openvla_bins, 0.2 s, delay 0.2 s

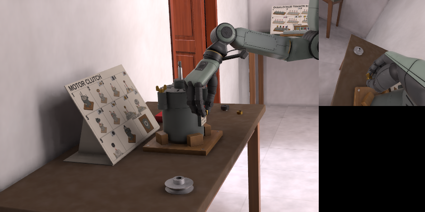R 144 14 1491, 6 97 23, -75 19 -63, 8, tips 20 43 148, 31 71 150, 8 68 150, -14 51 67. Camera 539, -7 -97 -24

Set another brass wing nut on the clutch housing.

130 96 145 127 115 124 0 128 128 128 128 128 128 128 128 128 128 128 128
